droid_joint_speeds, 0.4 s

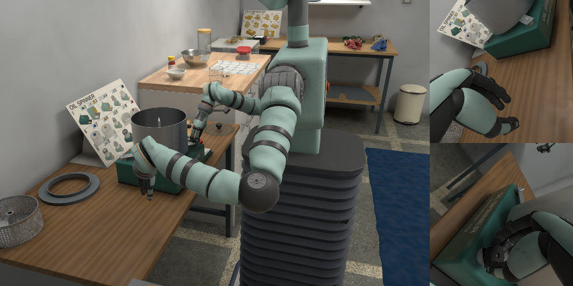R joints 19 24 -24 118 74 -98 -11, 397 -94 869, 22 -8 -97, 18 98 -4, 18, tips 9 23 104, 21 52 104, 5 55 105. L joints -3 62 6 112 105 -77 -11, 380 380 912, 0 0 -100, -71 71 0, 20, tips 12 -23 104, 20 -56 105, 5 -55 105. Torso joints 286. Base. Camera -70 1172 1501, 27 -86 -43, -96 -29 -1

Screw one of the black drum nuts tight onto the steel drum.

[-0.08, -0.11, 0.00, 0.09, -0.32, -0.05, 0.34, 0.96, 0.004, 0.000, 0.000, 0.000, -0.003, -0.001, 0.000, 0.000, 0.000, -0.01, 0.00, 0.01, 0.01, 0.00, 0.00, 0.00, 0.75, 0.000, 0.000, 0.000, 0.000, 0.000, 0.000, 0.000, 0.000, 0.000, 0.001, 0.000, 0.000, 0.000]
